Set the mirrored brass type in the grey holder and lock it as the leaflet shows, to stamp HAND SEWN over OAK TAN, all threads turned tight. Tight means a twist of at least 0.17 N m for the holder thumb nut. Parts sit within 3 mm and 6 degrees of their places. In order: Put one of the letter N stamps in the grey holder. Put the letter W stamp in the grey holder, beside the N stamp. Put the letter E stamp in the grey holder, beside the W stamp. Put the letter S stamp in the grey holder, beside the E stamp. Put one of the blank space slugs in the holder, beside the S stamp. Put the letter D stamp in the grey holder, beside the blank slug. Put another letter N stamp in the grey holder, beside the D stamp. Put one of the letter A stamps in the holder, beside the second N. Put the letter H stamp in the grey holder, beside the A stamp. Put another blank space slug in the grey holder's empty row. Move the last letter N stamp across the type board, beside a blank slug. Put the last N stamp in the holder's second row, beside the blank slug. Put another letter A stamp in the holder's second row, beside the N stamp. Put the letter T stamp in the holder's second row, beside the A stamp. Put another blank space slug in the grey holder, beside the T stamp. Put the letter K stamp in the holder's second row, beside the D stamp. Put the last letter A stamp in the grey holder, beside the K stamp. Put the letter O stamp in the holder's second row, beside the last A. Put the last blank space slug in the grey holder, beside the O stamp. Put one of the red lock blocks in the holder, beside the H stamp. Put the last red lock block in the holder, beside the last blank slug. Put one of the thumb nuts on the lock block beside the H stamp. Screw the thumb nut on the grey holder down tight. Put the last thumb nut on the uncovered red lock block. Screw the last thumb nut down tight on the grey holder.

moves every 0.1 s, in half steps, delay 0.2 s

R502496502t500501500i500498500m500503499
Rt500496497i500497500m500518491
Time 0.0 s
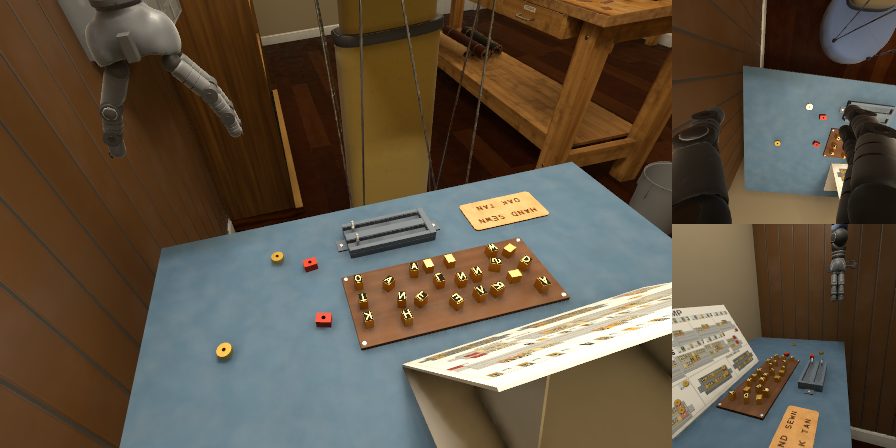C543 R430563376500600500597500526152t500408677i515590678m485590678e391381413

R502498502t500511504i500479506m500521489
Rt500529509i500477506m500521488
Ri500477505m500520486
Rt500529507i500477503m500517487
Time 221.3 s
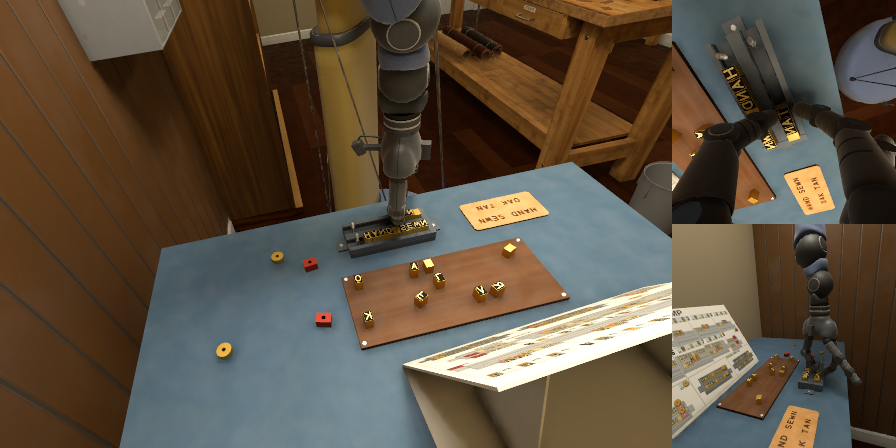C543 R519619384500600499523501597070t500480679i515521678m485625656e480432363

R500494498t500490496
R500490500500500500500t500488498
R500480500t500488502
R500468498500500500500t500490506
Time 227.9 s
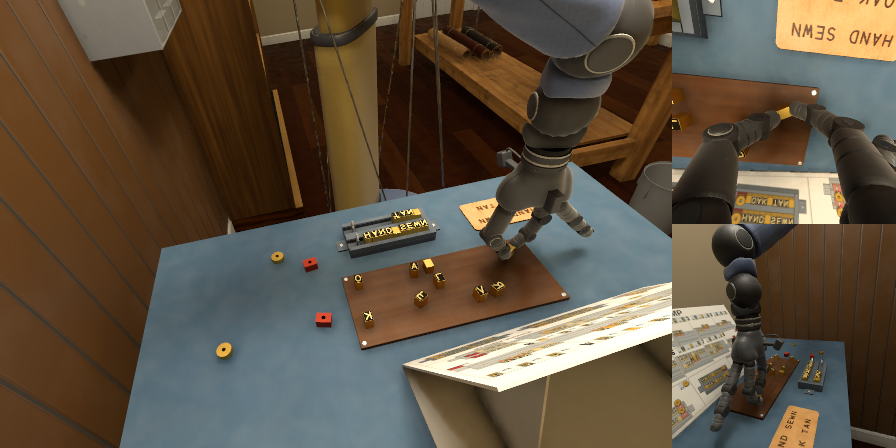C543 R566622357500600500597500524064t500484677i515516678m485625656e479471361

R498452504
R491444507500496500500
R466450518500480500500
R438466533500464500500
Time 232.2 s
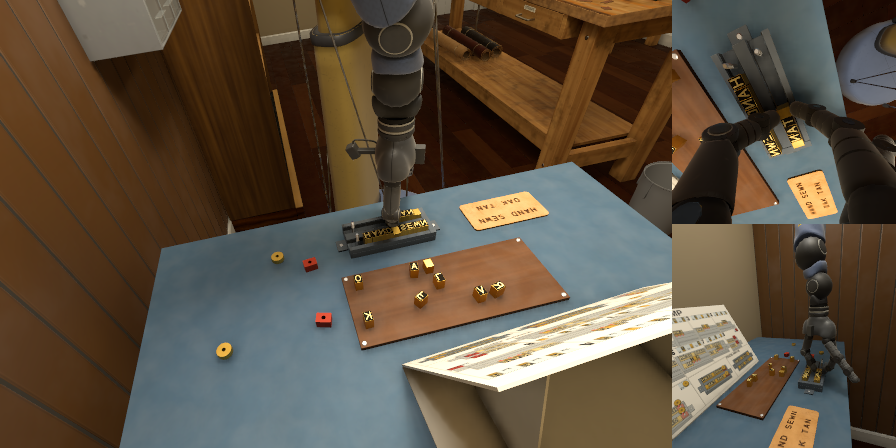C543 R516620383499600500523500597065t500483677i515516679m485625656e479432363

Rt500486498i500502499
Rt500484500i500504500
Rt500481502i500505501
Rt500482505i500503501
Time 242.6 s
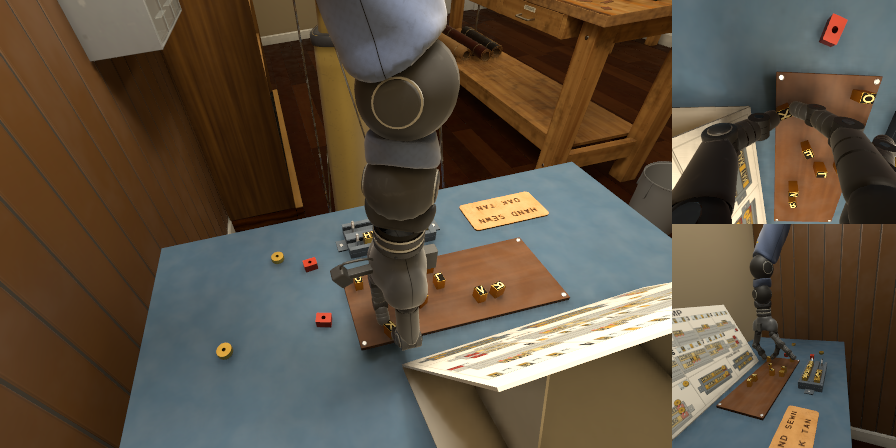C543 R510622323500600500482500598064t500484676i515516678m485625656e481435362

Rt500487500i500511500
Rt500495500i500506500
Rt500502500i500498500
Rt500506500i500495500
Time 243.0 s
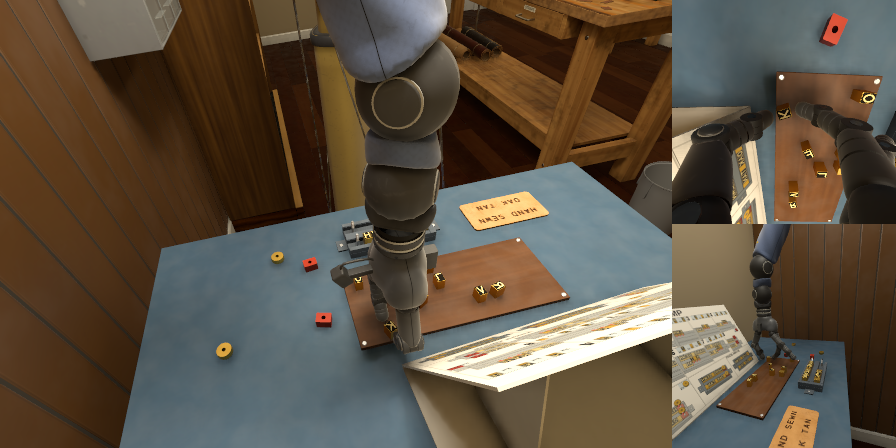C543 R510622323500600500482500598080t500473676i515525678m485625656e481435362

hold
hold
hold
hold
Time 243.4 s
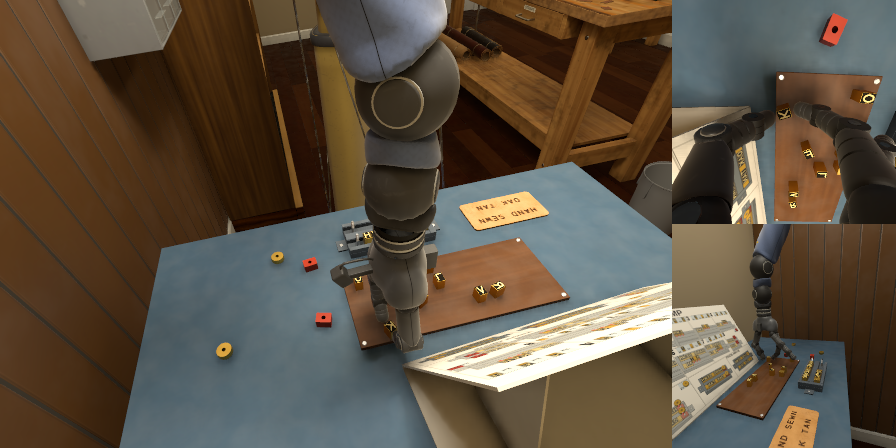C543 R510622323500600500482500598073t500478676i515521678m485625656e481435362

R500482502
R498466504500504500500
R491458511500522500500
R483460520500546500500
R477466527500568500500
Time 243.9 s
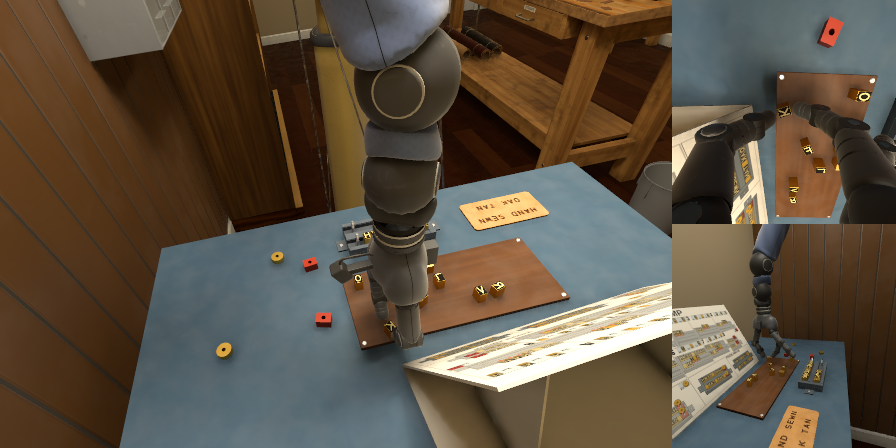C543 R510618323499600500483500599073t500478676i515521678m485625656e481432363

R470478533500582500500
R468486532500590500500
R470490533500594500500
R470490529500596500500
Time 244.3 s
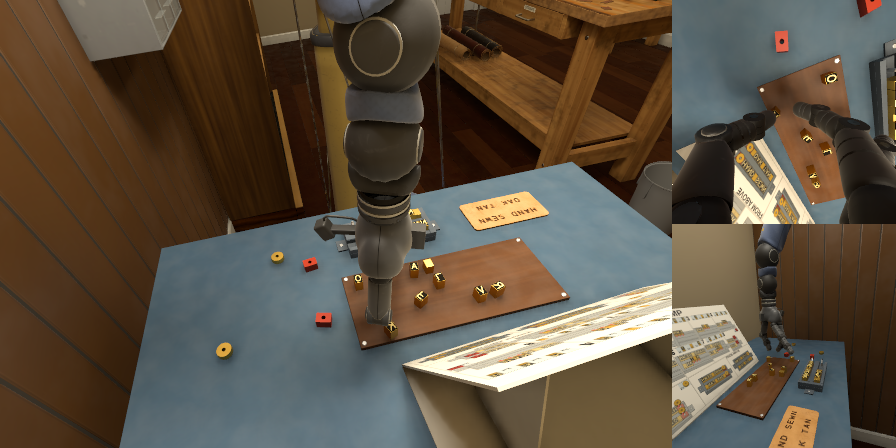C543 R505612328499600500530500596073t500478676i515521678m485625656e480424365

R472492529500598500500
R475494523500598500500
R479496522500598500500
R484496516500598500500
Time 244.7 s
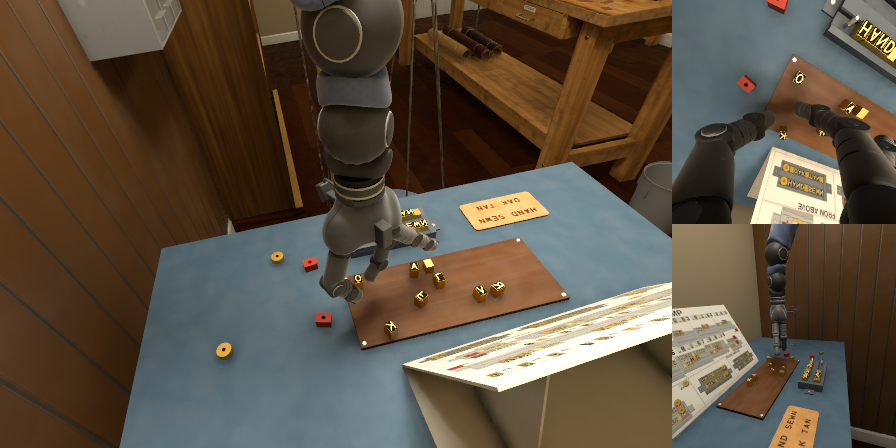C543 R499611334500600500586501551073t500478676i515521678m485625656e475421368

R487496510500600500500
R489496505502598500500
R496498500502600500500
R505498493500600500500
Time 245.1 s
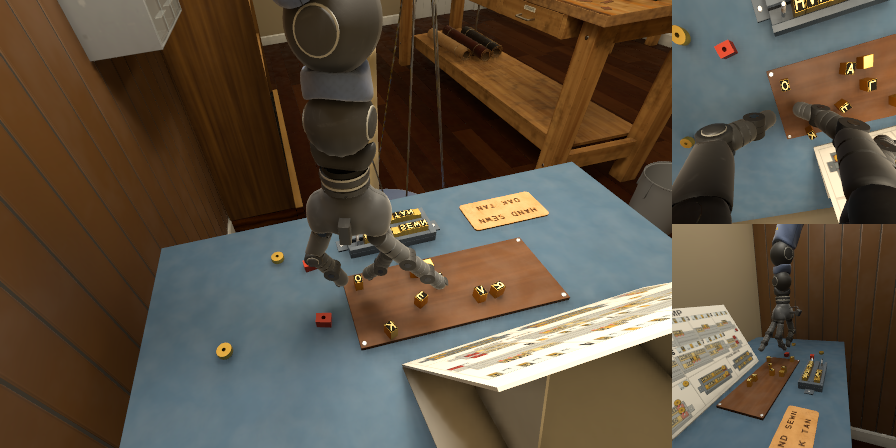C543 R495610337500600500598500479073t500478676i515521678m485625656e470421370

R512498483500598500500
R522498470500592500500
R536502456500578500500
R542508451500552502500
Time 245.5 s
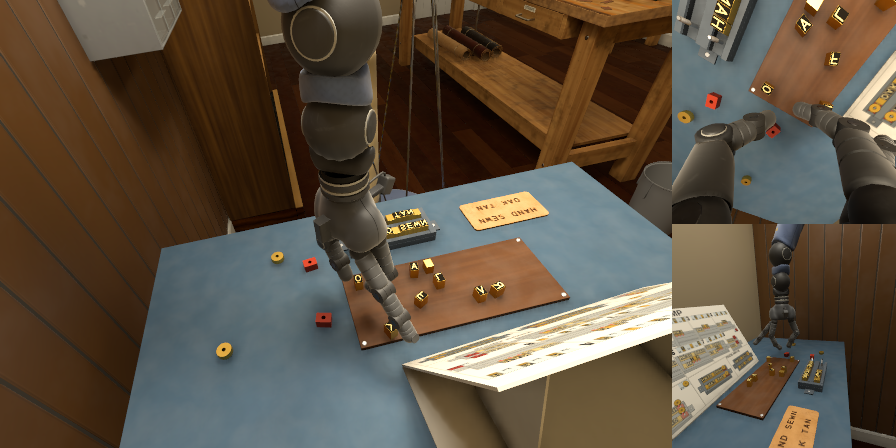C543 R496610335500600500557500418073t500478676i515521678m485625656e466423371

R539514456500524502500
R528516469498506500500
R516514484
R506510497
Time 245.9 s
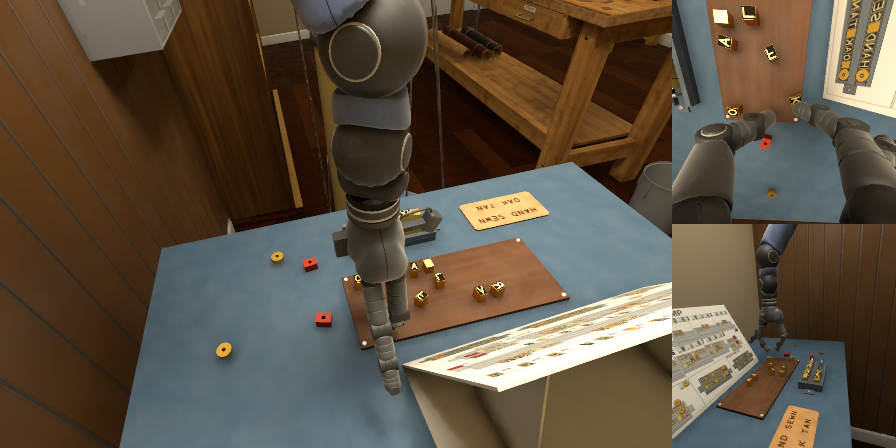C543 R504613325500600501518501402073t500478676i515521678m485625656e466432369

R502504502
hold
hold
hold
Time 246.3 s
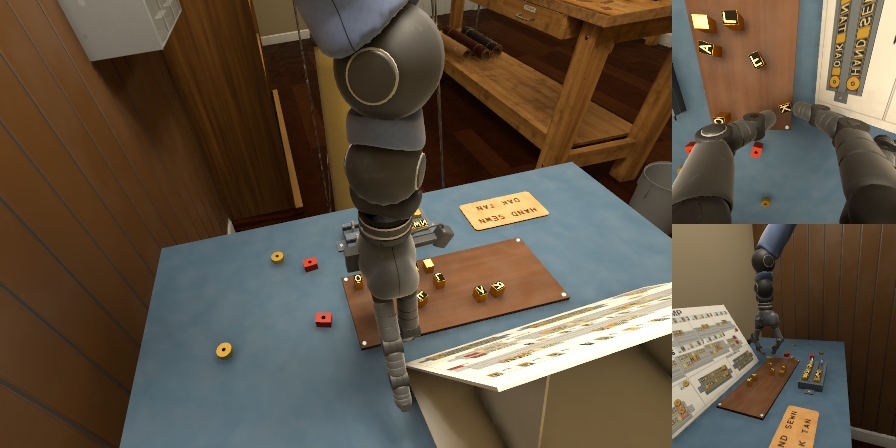C543 R506616323500600500518500402073t500478676i515521678m485625656e467435368

hold
R498504502
R498510502500502500500
R498516502
R498518502
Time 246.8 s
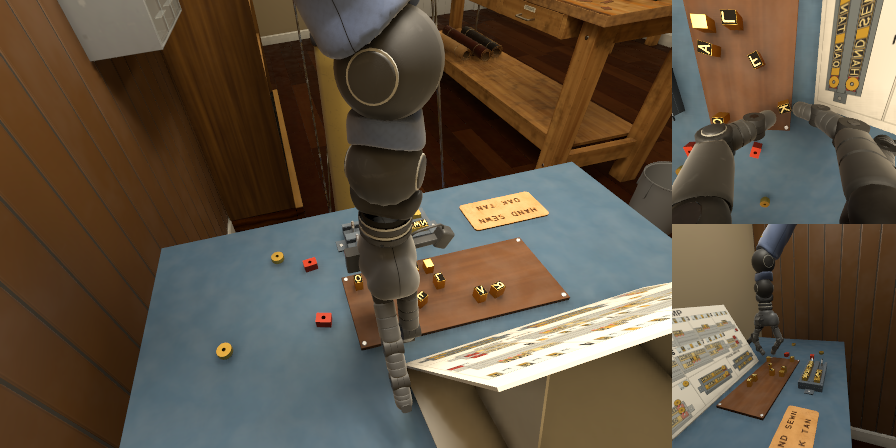C543 R506616322500600500518500402073t500478676i515521678m485625656e467436367

R500516504
R500510504
hold
R500500502
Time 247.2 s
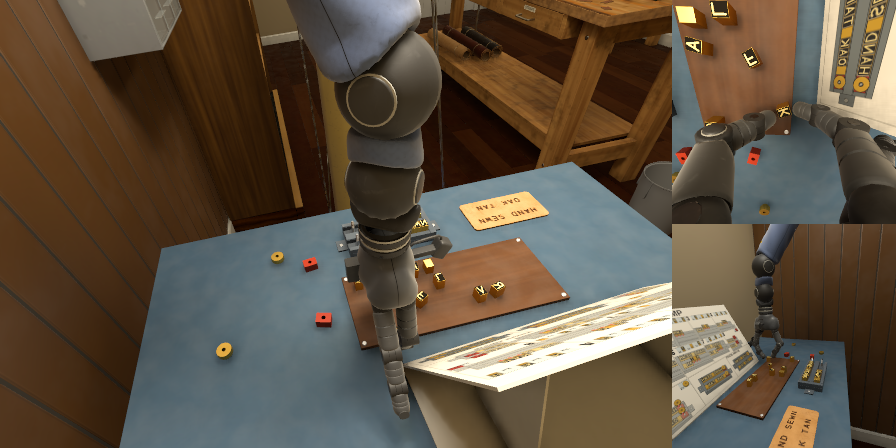C543 R506621322500600500517500402073t500478676i515521678m485625656e468439366

hold
hold
R498496502
hold
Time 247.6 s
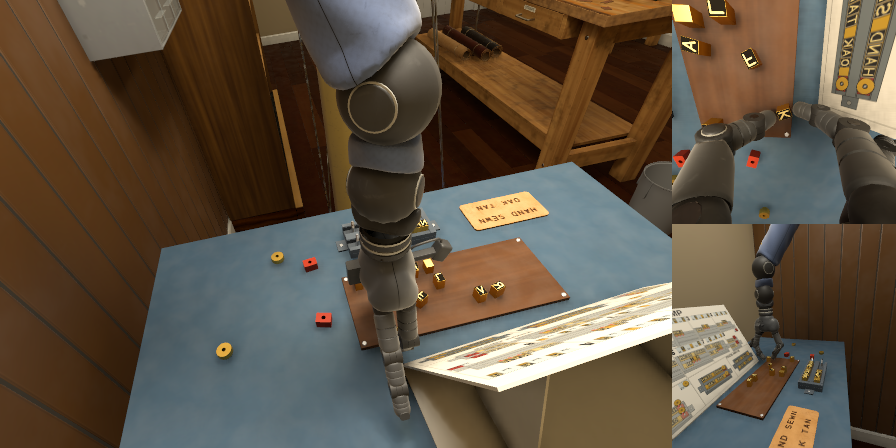C543 R506622322500600500517500402073t500478676i515521678m485625656e468440366

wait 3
R498496504
hold
hold
R500496502
hold
Rt500506500i500494500
hold
hold
Rt500503500i500496499
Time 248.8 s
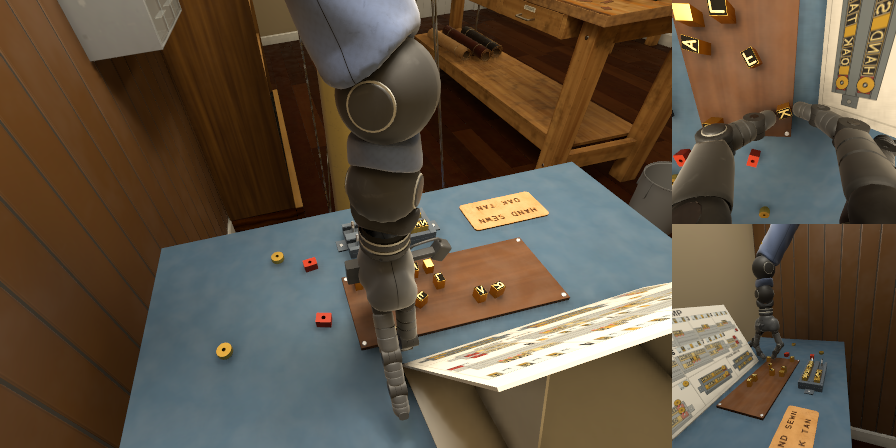C543 R506621322500600500517500402071t500479676i515520678m485625656e468440366

Rt500504500i500494499
Rt500506500i500492498
Rt500507499i500490497
Ri500489496
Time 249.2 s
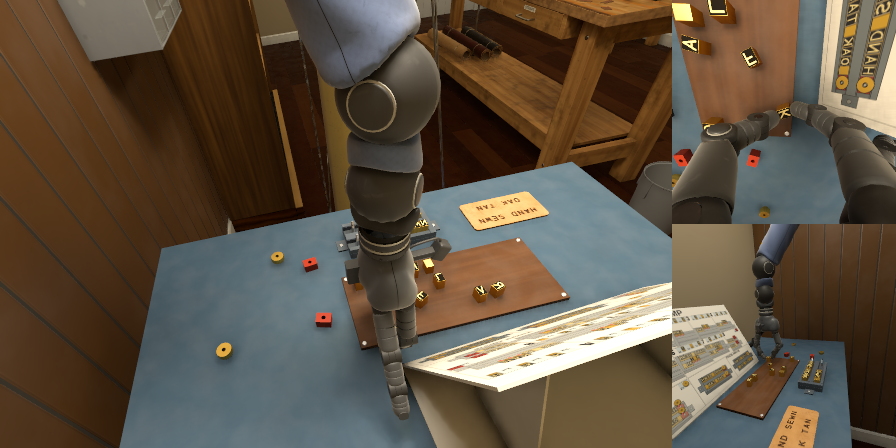C543 R506621322500600500517500402066t500483677i515517679m485625656e468440366

Rt500507497i500488495
Rt500507496i500486494
hold
hold
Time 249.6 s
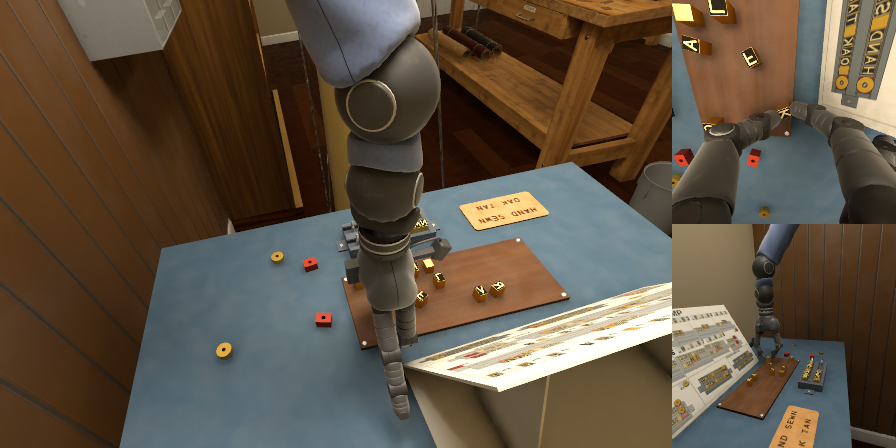C543 R506621322500600500517500402064t500484678i515516679m485625656e468440366

hold
R500482504
R498466504
R495450505
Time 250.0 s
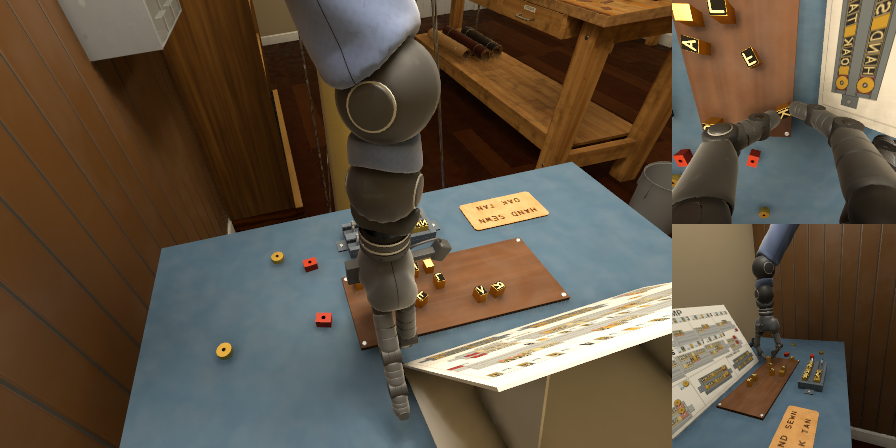C543 R506621323500600500517500402064t500484677i515515678m485625656e468440366

R492444513500498500500
R481450538500494500500
R472464565500484500500
R472478585500458500500
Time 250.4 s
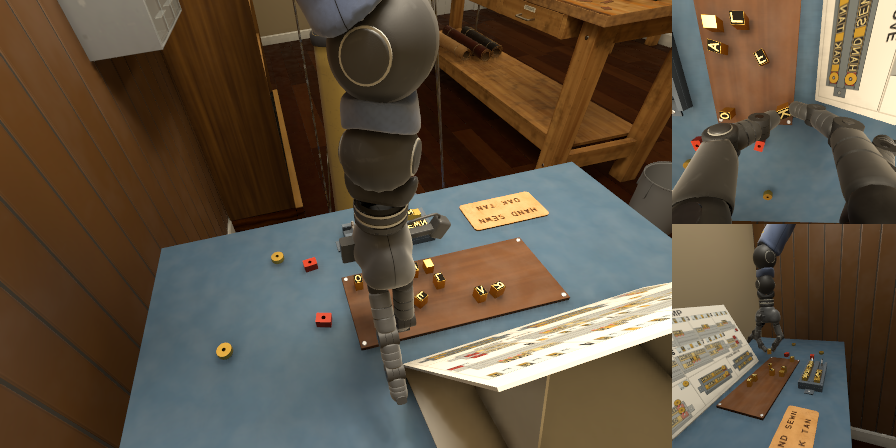C543 R505611324500600500518500402064t500484677i515516678m485625656e466432369

R476488596502432500500
R486494597502416500500
R495496594502408498500
R502496587502404498500
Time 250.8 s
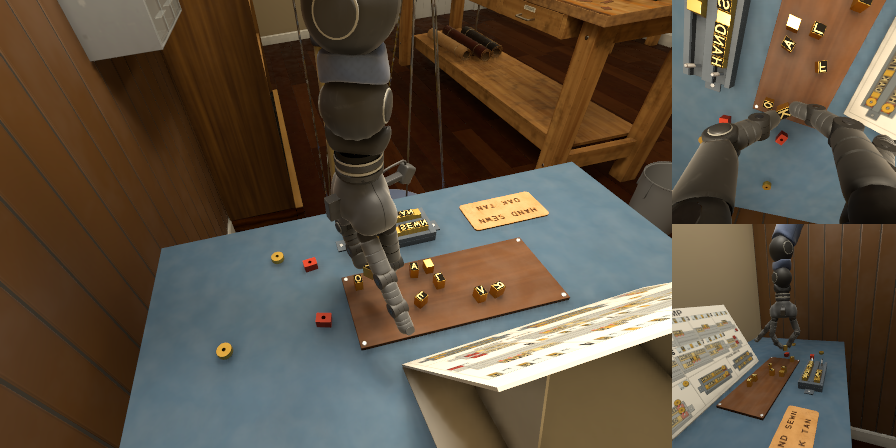C543 R500607343499600499554500416064t500484677i515515678m485625656e466421372

R506496581500404500500
R511498574500404500500
R514498570502404500500
R518498565502404498500
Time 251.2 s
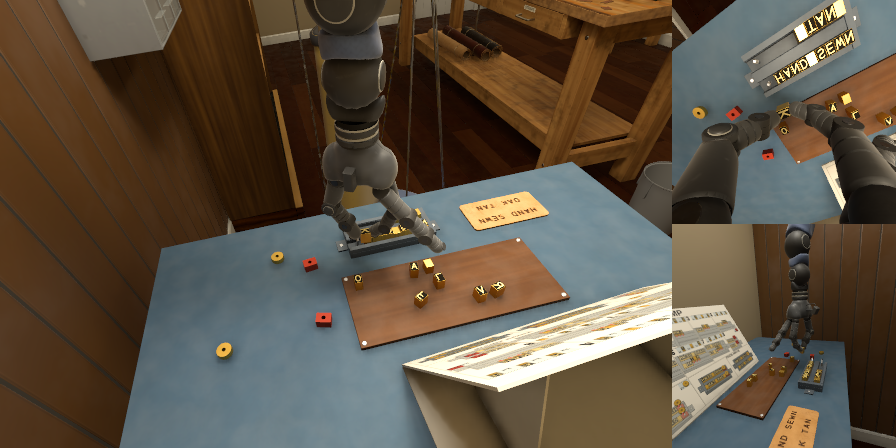C543 R501607361500600499596500473064t500484677i515515678m485625656e469416372

R521498559500404498500
R524500553500404500500
R525504547500404500500
R526506537500410498500
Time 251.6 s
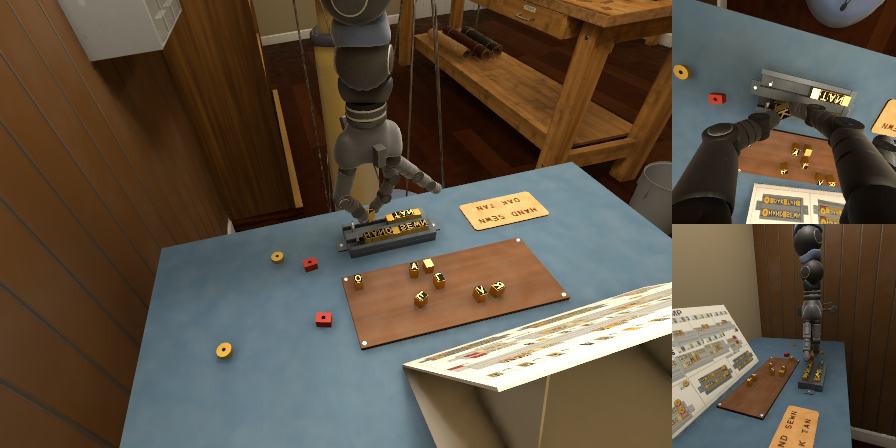C543 R505608374500600500589500545064t500484677i515515678m485625656e472416371

R523506529500420498500
R518510518500436500500
R512514514500448500500
R509514507500470500500
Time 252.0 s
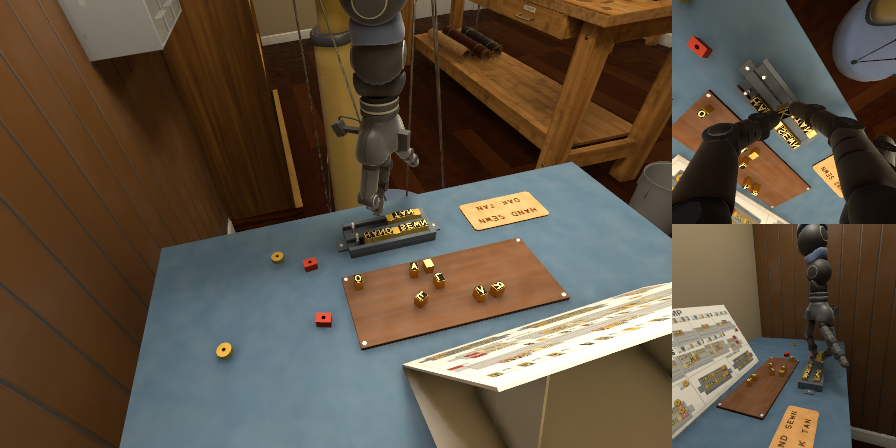C543 R510610381500600500544500590064t500484677i515515678m485625656e474419368

R504512502500488500500
R500506502500496500500
R500502502
R500498502
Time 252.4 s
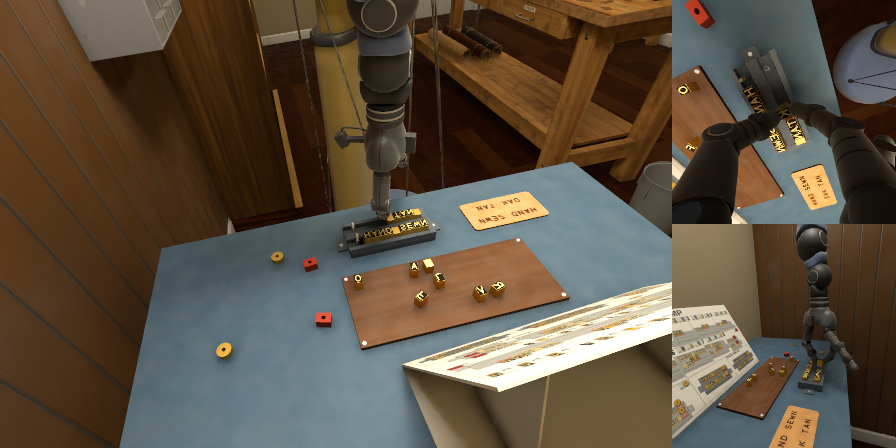C543 R512613382500600501525499597064t500484677i515515678m485625656e475424367

hold
hold
hold
R500508502498496500500
R500518504498494500500
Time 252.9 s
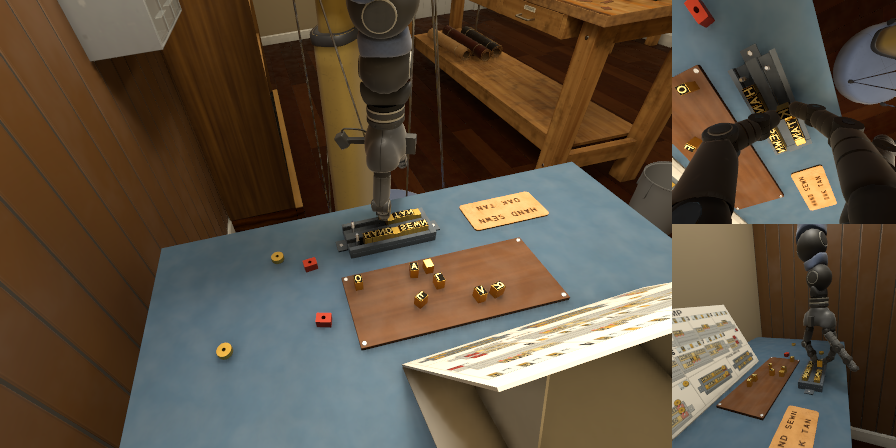C543 R512613382500600501525500597064t500484677i515515678m485625656e475424367

R500518504
R500514502
R500508504
R500504504
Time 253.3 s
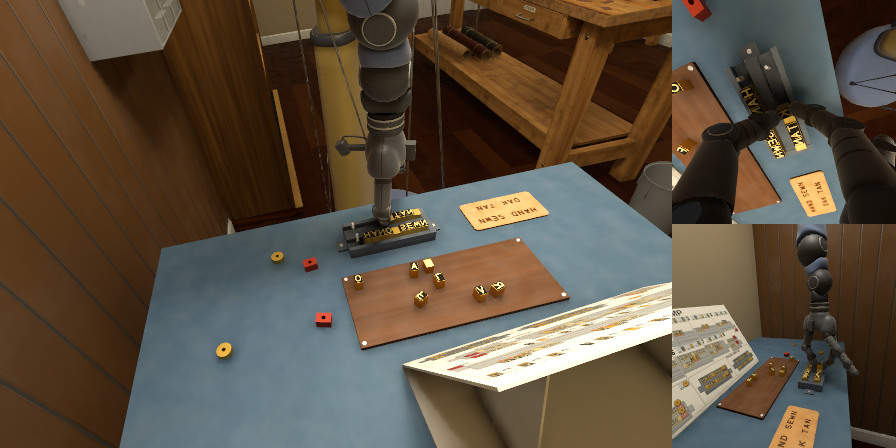C543 R512617382500600500523500597064t500484677i515515678m485625656e475428366

R502502502
R502502502t500501500i500499500
R502502502i500498499
R502502502i500497499
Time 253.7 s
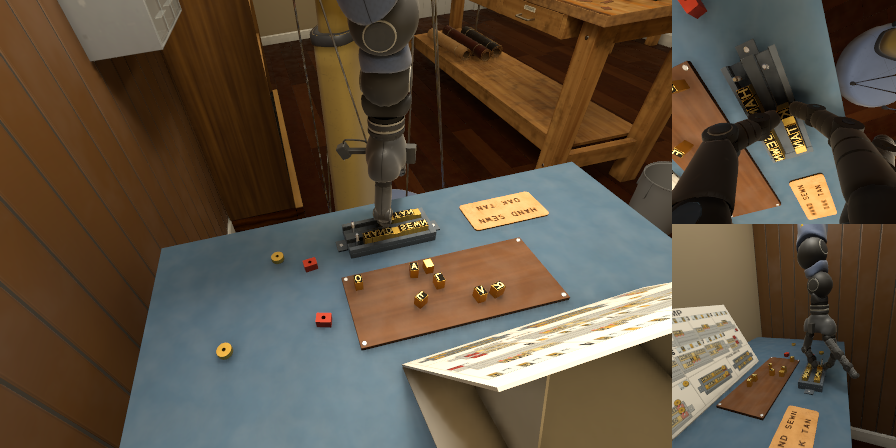C543 R513619382500600500523500597064t500484676i515516678m485625656e475430365

Ri500493498
R500498502i500491497
Ri500488496
hold
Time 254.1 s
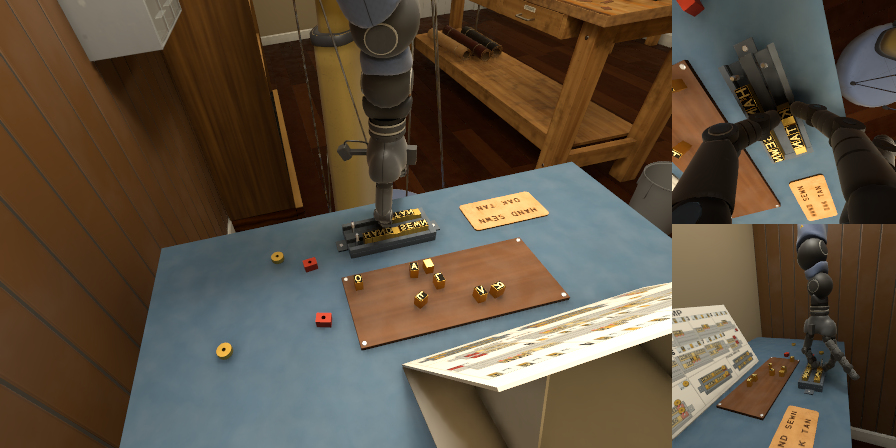C543 R513619383500600500523500597065t500484677i515517679m485625656e475431365

Rt500492500i500503500
Rt500487499i500506500
Rt500485499i500508500
Rt500483500
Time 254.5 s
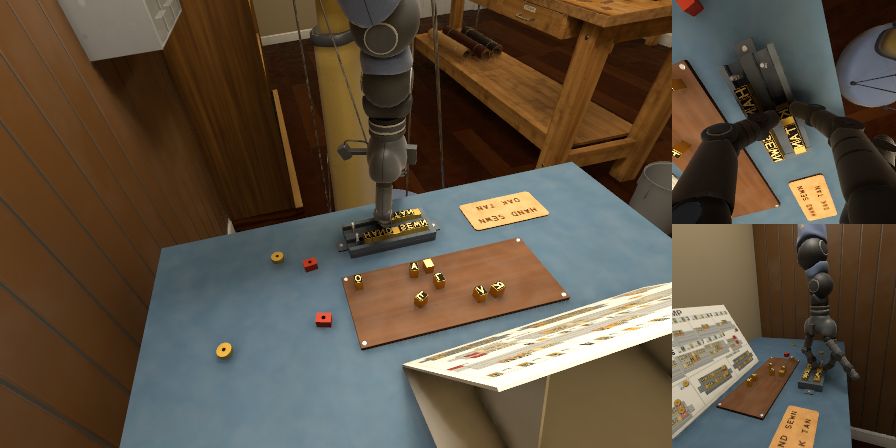C543 R513619383500600500523500597067t500482676i515517679m485625656e475431365

Rt500482502i500500501
Rt500484505i500497500
Rt500490507i500496500
Rt500493507
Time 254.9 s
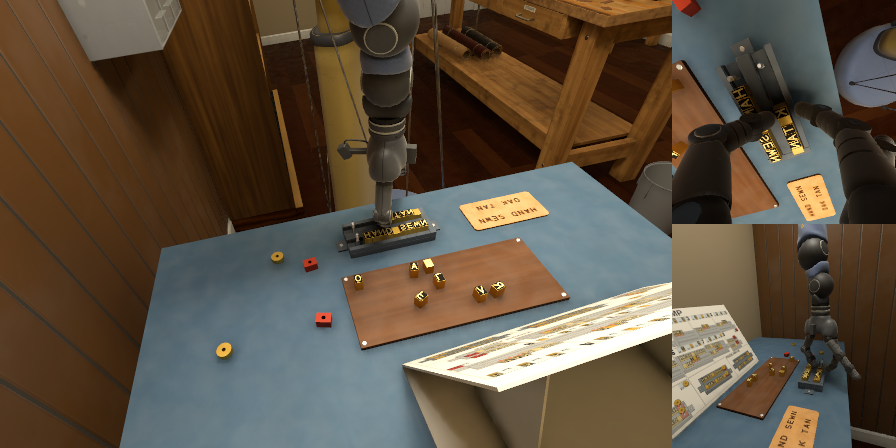C543 R513619384500600500523500597075t500476673i515523679m485625656e475431365

Rt500493505i500498500
hold
hold
hold
R500496498
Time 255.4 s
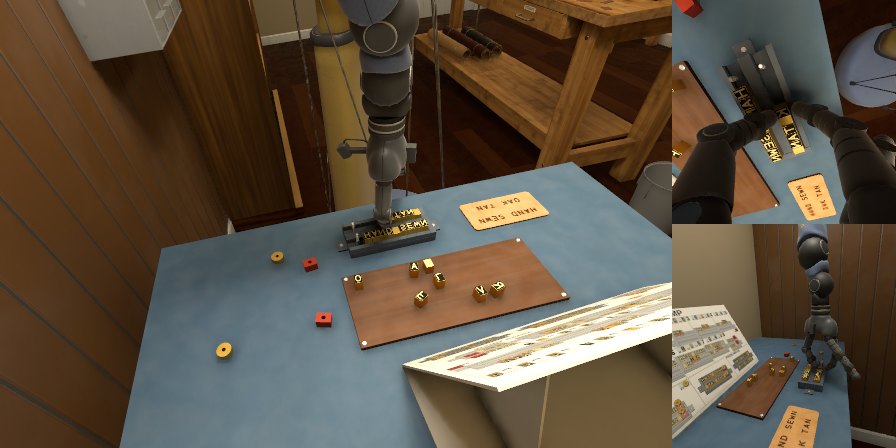C543 R513619383500600500523500597071t500479677i515519679m485625656e475431365

R500490498
R500480498
R502470496
R505462489500502500500
R509462475500504500500t500495502
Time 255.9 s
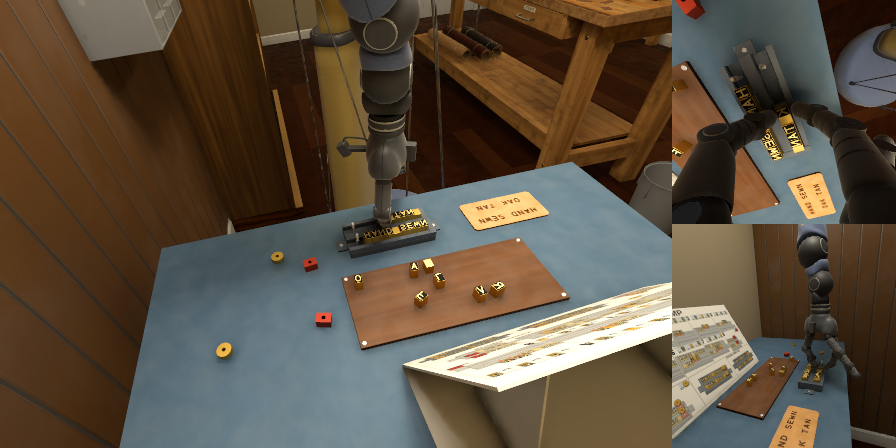C543 R513617383500600500523500597072t500478677i515519679m485625656e475429366

R514474453500506500500i500501499
R520486434500510500500
R523494422500512500500i500502499
R526498417500514500500
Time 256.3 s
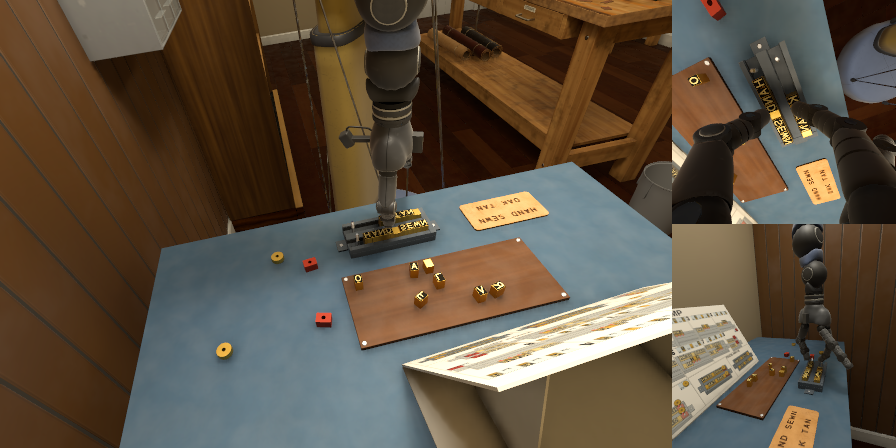C543 R515611377500600500526500597080t500470680i515519679m485625656e475422367

R526500420500514500500
R522502430500512500500
R518512450498508500500
R510520467498506500500
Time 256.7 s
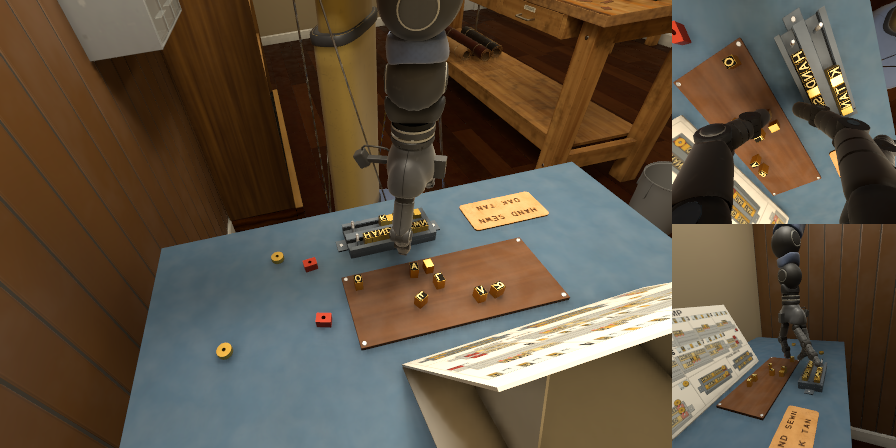C543 R520610359500600501535499594081t500469680i515520678m485625656e475424367

R504520484
R500514498
R500506504
hold
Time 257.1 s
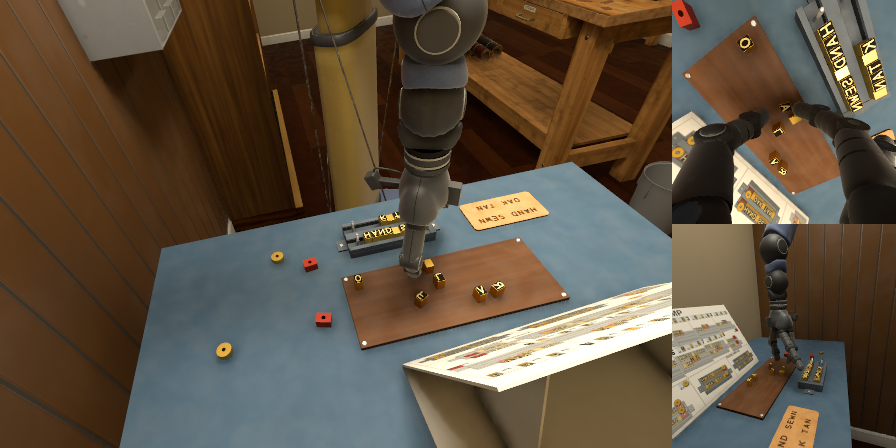C543 R523615350500600501540499592081t500469680i515520678m485625656e475430365

R500498502
hold
hold
hold
Rt500504499
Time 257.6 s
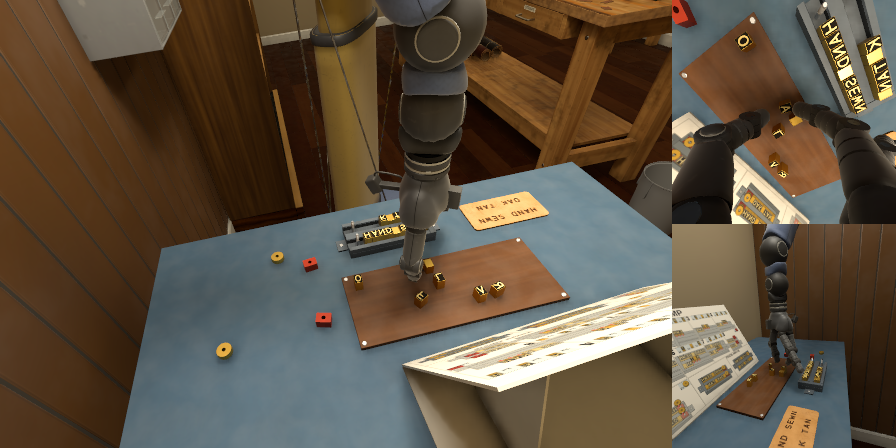C543 R523616350500600500540500592081t500469680i515520678m485625656e475431365

Rt500507497
Rt500507497
Rt500505498
Rt500503499
hold
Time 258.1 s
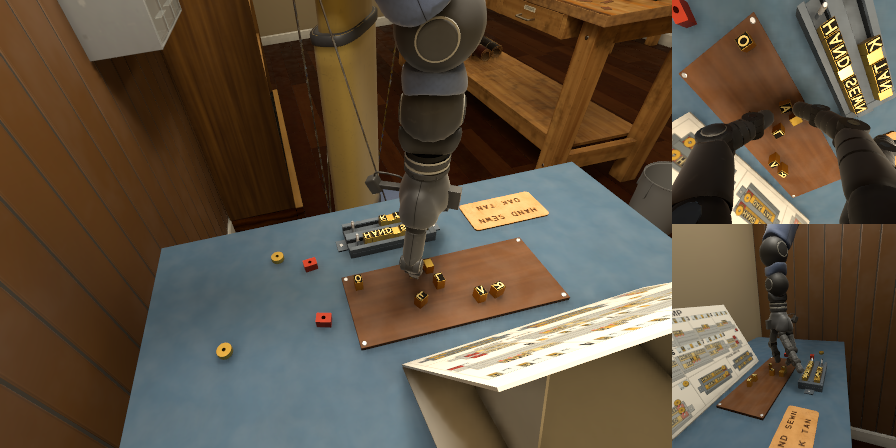C543 R523616350500600500540500592074t500476677i515520678m485625656e475431365

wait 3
R500504504
R502510504
R500516504
R500520504
R500516504
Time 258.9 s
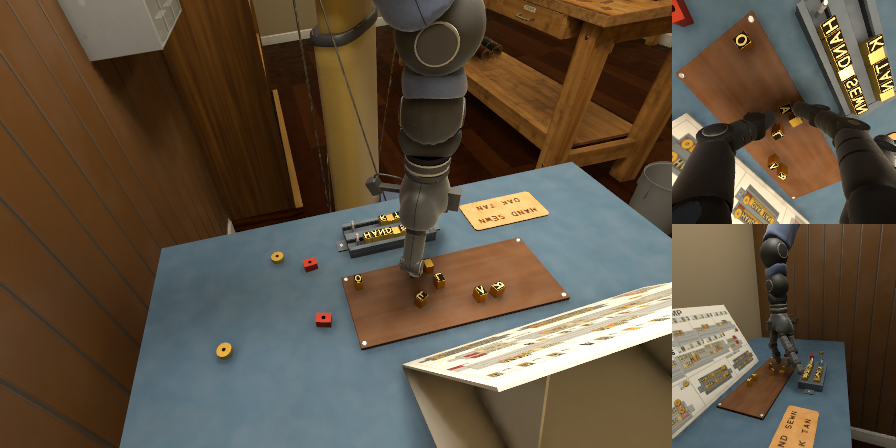C543 R523617350500600500540500592072t500478677i515520678m485625656e475433365

R500510502
hold
R498500504
hold
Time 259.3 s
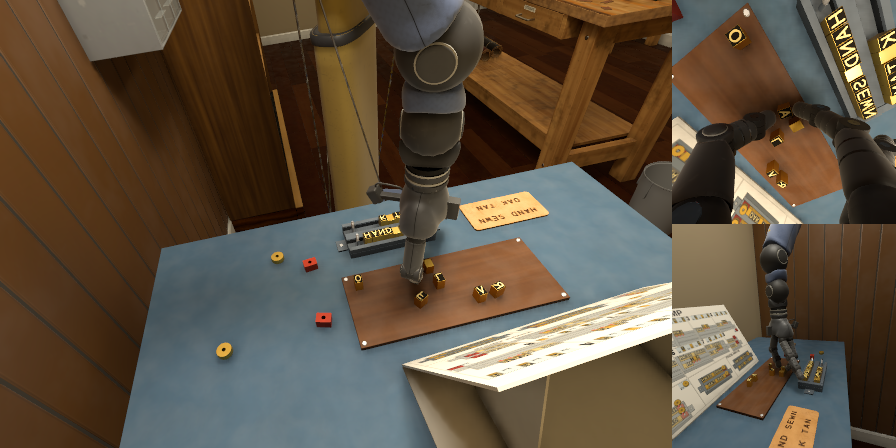C543 R523621350500600500540500592072t500478677i515520678m485625656e475437364

R500498502
hold
hold
Rt500506500i500494500
hold
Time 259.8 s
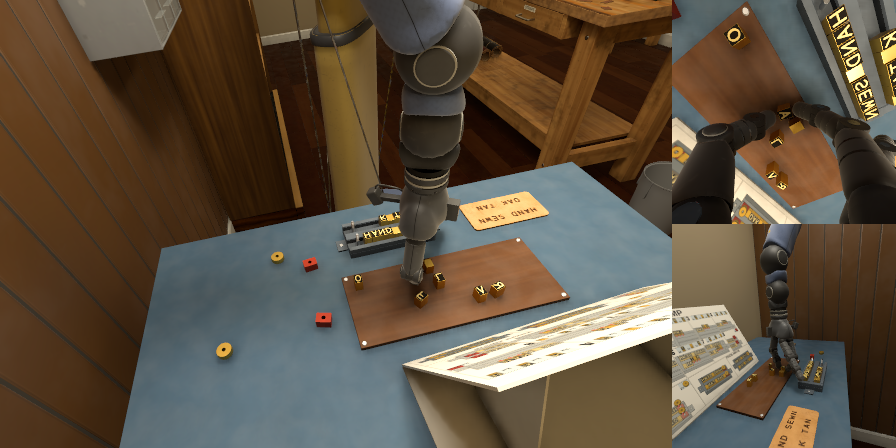C543 R523622350500600500540500592072t500478677i515520678m485625656e475437364

hold
Rt500503500i500496500
Rt500504499i500495499
Rt500506498i500493499
